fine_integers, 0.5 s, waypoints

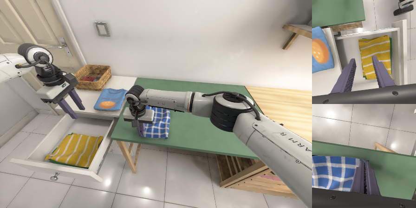R 472 76 805, -1 0 -100, 13 99 0, 2. L 496 361 942, 0 0 -100, -99 14 0, 43. Base. Head 0 45. Camera 151 0 1341, 71 0 -71, 0 -100 0
47182,7643,80470,-2010,-31279,-29,245,49620,36060,94232,20600,-23708,26,4273,0,0,0,15,7868

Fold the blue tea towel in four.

47142,7689,82088,-1997,-31267,-26,47,49618,36066,94209,20600,-23709,27,4273,1,-2,-3,15,7856
